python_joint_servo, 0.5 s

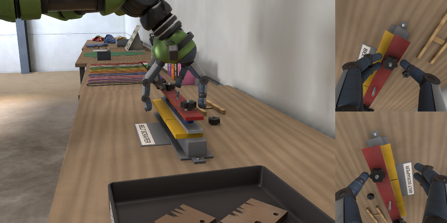R joints -15 -11 103 -18 -56 -152, 452 -149 104, 0 0 -100, -99 13 0, 100, tips 0 -59 146, 12 58 147, -12 58 147. L joints -27 -1 94 -31 -67 -126, 480 74 106, 0 0 -100, 93 37 0, 40, tips 0 29 145, 12 -28 146, -12 -28 147. Torso joints 834. Base. Camera 307 -892 280, 16 95 -25, 98 -17 -1
right.servo_j([-0.266, -0.188, 1.800, -0.308, -0.972, -2.654])
right.gripper.move(0.100)
right.move_thumb(0.000, -0.059, 0.146)
right.move_index(0.012, 0.058, 0.147)
right.move_middle(-0.012, 0.058, 0.147)
left.servo_j([-0.476, -0.016, 1.635, -0.547, -1.175, -2.192])
left.gripper.move(0.040)
left.move_thumb(0.000, 0.029, 0.145)
left.move_index(0.012, -0.028, 0.146)
left.move_middle(-0.012, -0.028, 0.147)
torso.move(0.834)
base.move(0.000, 0.000, 0.000)

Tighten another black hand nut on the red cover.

right.servo_j([-0.267, -0.189, 1.801, -0.308, -0.973, -2.654])
left.servo_j([-0.508, 0.036, 1.576, -0.653, -1.356, -1.905])
left.gripper.move(0.023)
left.move_thumb(0.000, 0.020, 0.146)
left.move_index(0.012, -0.019, 0.146)
left.move_middle(-0.012, -0.019, 0.147)
